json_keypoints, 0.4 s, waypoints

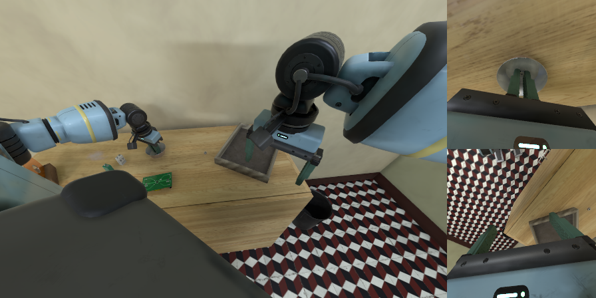R 426 69 1045, 0 0 -100, 0 100 0, 110. L 426 583 819, 14 3 -99, -18 98 1, 9. Camera 183 45 1313, 60 39 -70, 55 -84 0
{"right": {"points": [426.4, 69.4, 1165.3, 426.5, 4.4, 1045.3, 426.5, 134.4, 1045.3]}, "left": {"points": [409.6, 578.4, 938.1, 423.9, 596.8, 819.5, 429.0, 568.4, 819.3]}}

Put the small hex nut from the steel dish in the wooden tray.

{"right": {"points": [426.3, 69.3, 1165.4, 426.4, 4.3, 1045.4, 426.4, 134.3, 1045.4]}, "left": {"points": [423.8, 553.9, 991.9, 438.4, 567.7, 873.2, 441.9, 547.7, 873.0]}}
